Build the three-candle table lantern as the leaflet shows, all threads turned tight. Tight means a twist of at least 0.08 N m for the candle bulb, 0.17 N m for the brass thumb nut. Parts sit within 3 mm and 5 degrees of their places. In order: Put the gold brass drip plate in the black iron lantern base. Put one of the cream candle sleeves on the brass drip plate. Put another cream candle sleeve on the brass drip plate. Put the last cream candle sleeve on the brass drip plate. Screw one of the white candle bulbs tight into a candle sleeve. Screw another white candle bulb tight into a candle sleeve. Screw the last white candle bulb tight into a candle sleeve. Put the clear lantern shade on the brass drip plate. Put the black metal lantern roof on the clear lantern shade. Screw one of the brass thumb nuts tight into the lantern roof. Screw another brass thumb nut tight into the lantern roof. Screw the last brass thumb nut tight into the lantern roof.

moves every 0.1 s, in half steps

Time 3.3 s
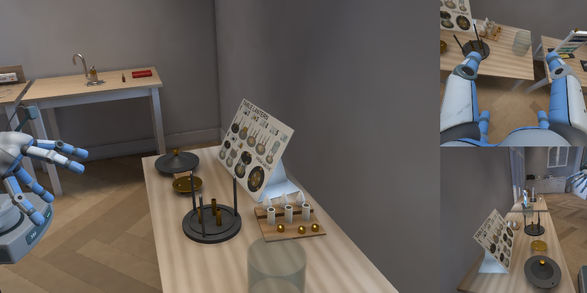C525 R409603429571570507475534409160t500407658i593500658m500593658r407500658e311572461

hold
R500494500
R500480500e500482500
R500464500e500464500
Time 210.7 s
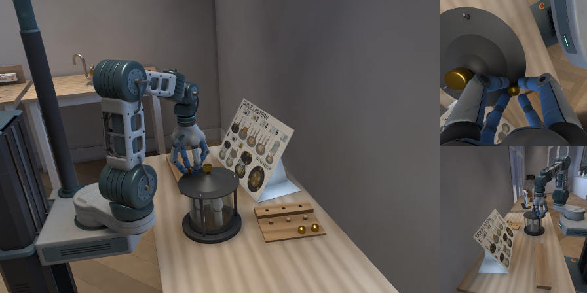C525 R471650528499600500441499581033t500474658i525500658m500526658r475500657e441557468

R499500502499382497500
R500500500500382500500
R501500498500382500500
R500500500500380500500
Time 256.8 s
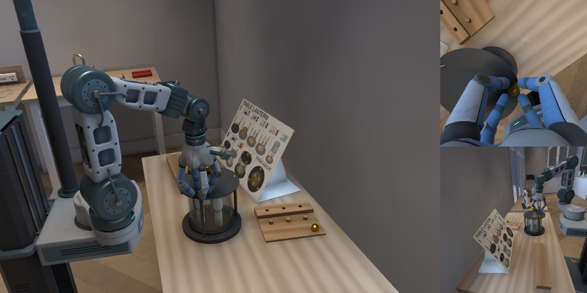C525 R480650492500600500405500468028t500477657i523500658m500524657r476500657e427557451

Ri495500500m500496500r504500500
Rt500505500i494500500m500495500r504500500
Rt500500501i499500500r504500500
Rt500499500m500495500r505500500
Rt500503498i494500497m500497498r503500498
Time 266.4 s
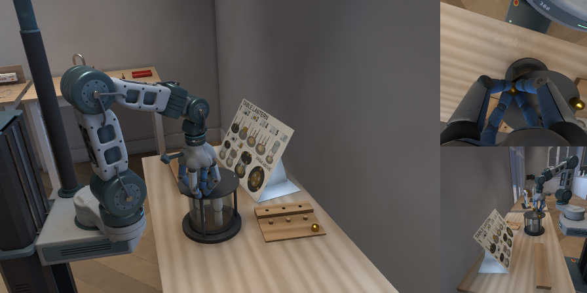C525 R480650492500600500537500593017t500482657i518500657m500518657r482500656e427557451

R500502500500616500500
R499500502499616502500
R499500502499616502500
R500502500500614500500
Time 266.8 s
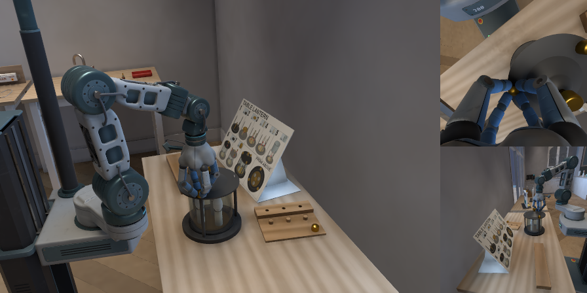C525 R480650492500600500594500534017t500482657i518500657m500518657r482500656e427557451

R500502500500614500500
R499500502500616500500
R499502502500616500500
R499502502500616500500
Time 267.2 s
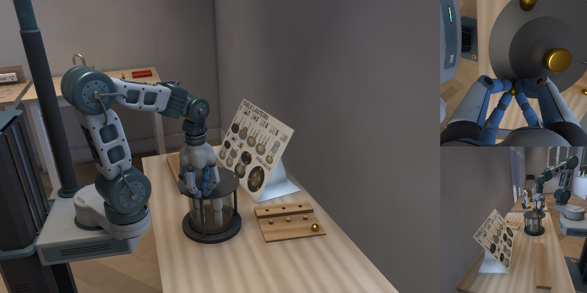C525 R480650492500600500588500452017t500482657i518500657m500518657r483500656e427558451

R500502500500616500500
R500502500500616500500
R500502500501616498500
R500502500500618500500
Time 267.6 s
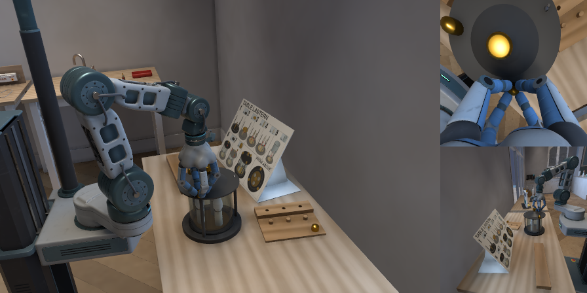C525 R480650492500600500523500403016t500483656i518500656m500518657r483500656e426558452

R500504500500618500500
R500504500500618500500e501498503
R500506500500594500500
R500508500500548500500t500517491m500470481
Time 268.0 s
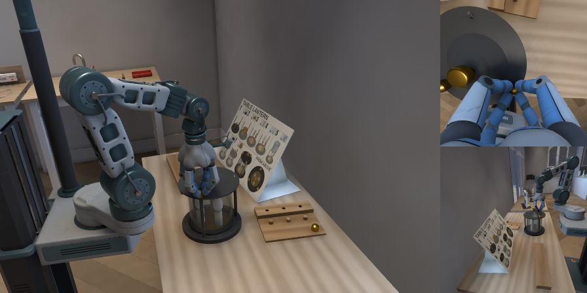C525 R480649492500600500448500415015t500484656i517500656m500518657r484500655e426558452

hold
hold
Rt500512494i480500488m500477486r519500489
R498510499499502502500t500504498i493500497m500492496r507500497
Rt500499500i501500500m500501500r499500500
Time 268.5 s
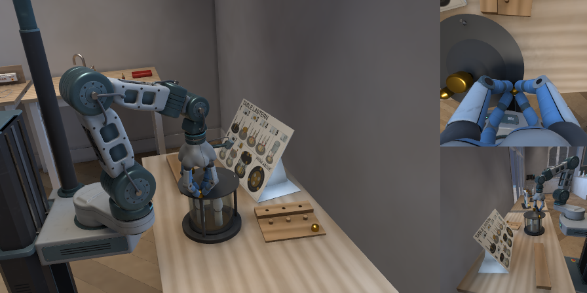C525 R480649492500600500443500418015t500485656i517500656m500519657r484500655e426558452

Rt500497500i503500500m500503500r497500500
Rt500495500i504500500m500504500r495500500
Rt500492501i506500500m500506500r492500501
Rt500491502i507500501m500506500r490500502
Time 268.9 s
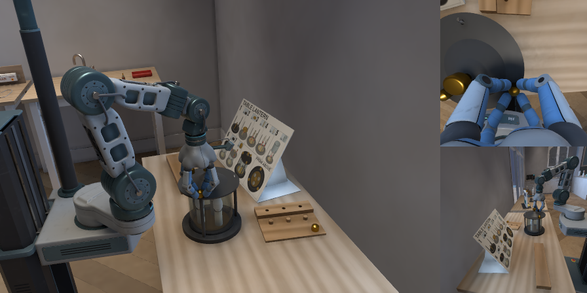C525 R480650492500600500442500418025t500479656i522500656m500523657r479500655e427558452

Rt500494501m500503500r494500502
R500496500t500498501i502500501r498500501
R500484500
R504468500500498500500
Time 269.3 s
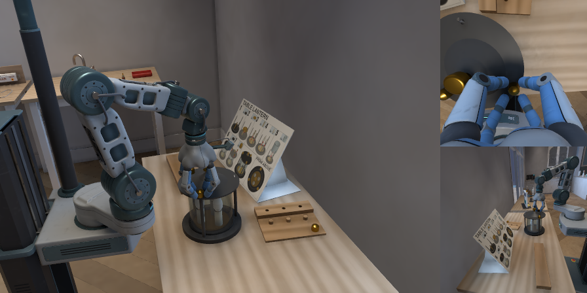C525 R480649492500600500442500418034t500474657i526500657m500526657r473500657e426558452

R519452501500486500500
R538446502500472500500
R567470505500450500500
R592502506500432500500
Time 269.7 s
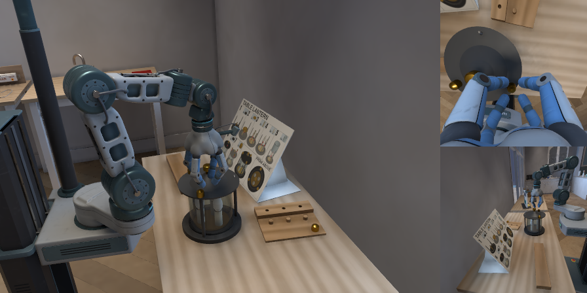C525 R488640492500600500460500408034t500474658i526500658m500526657r474500657e429557455

R605520507500422500500
R607524505501420498500
R607526505501420498500
R607526507499420497500
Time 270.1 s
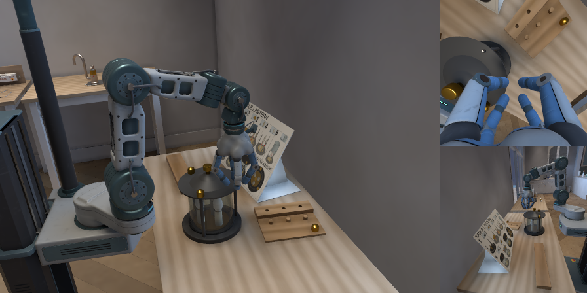C525 R510644493499600500516500401034t500474658i526500658m500526657r474500657e448557465

R609526508499418497500
R607524507501418498500
R607524505501420498500
R607526507501420498500
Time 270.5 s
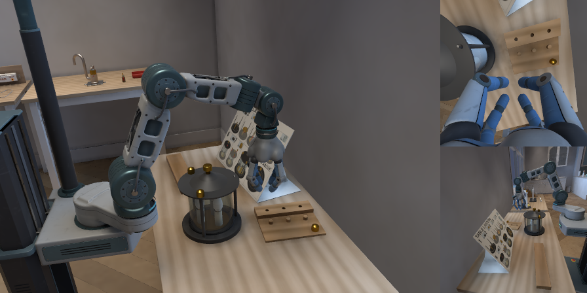C525 R533649494499600500569501427034t500474658i526500658m500526657r474500657e468564472

R609526508501420498500
R607526507501420498500
R605534507501422496500e584570520
R598546508500426496500
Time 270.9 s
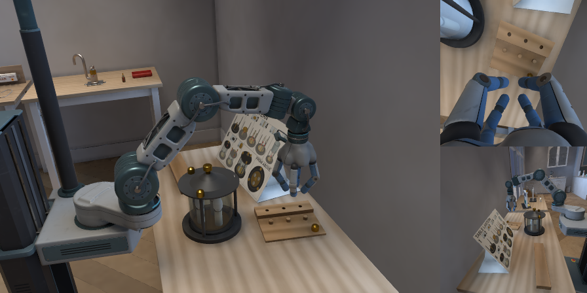C525 R555655496499600500597501477034t500474658i526500658m500526657r474500657e487576478

R581568506499438497500
R564584508499452497500
R542590503501468498500
R523584501501482498500
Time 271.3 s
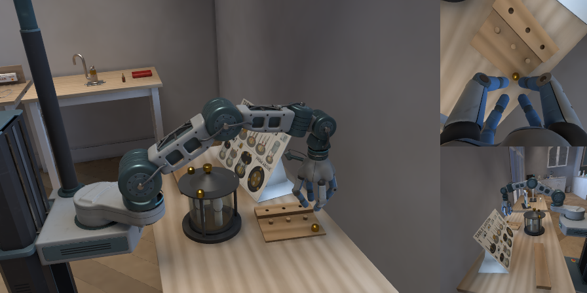C525 R569671496499600500599501513034t500474658i526500658m500526657r474500657e500592482

R512566502501492498500
R505542504
R500520500
hold
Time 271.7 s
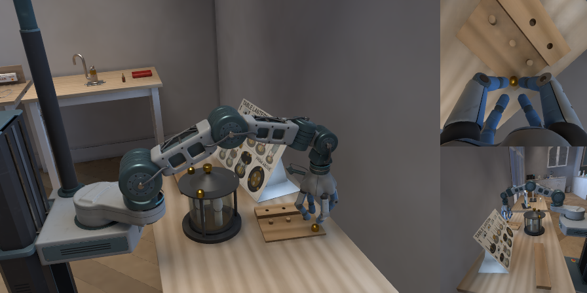C525 R570681497499600500599501517034t500474658i526500658m500526657r474500657e502596483

hold
hold
R502512501
R504524501
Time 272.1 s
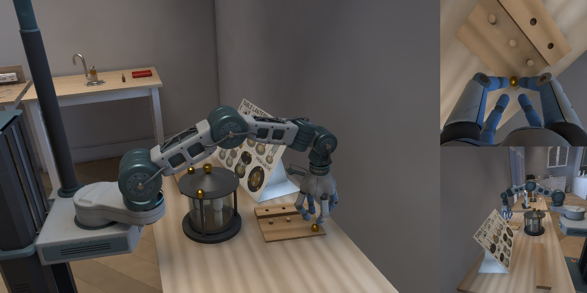C525 R570682497500600500599500516034t500474658i526500658m500526657r474500657e503597482

R504534501
R500538500
R500534500
R500526500
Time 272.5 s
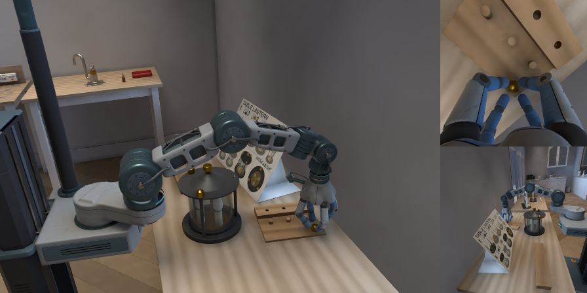C525 R570689497499600500599501516034t500474658i526500658m500526657r474500657e504600483

R500514500
hold
hold
hold
Rt500505500i495500500m500495500r504500501
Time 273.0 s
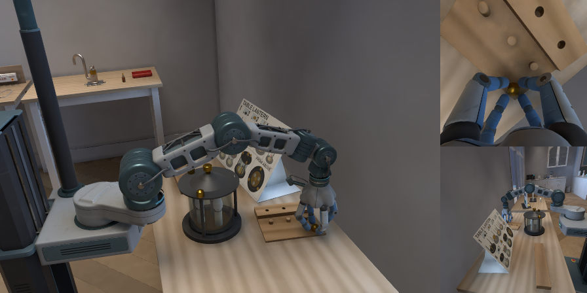C525 R571691497500600500599500516034t500474658i526500658m500526657r474500657e504601483

R500500500
Rt500505500i495500500m500495500r504500500
Rt500501500i499500500m500499500r501500500
Rt500504498i494500497m500494497r506500497
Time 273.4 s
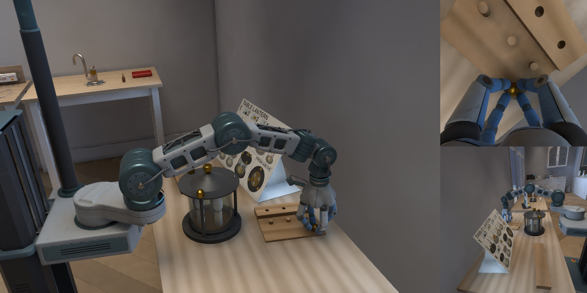C525 R571691497500600500599500516024t500479658i521500658m500522657r477500658e504601483

Rt500508497i489500495m500489495r512500495
R500498500t500511495i484500493m500484493r516500493
R500484500500498500500t500509496i486500494m500486494
R497466501500496500500i487500494r513500494e491484496
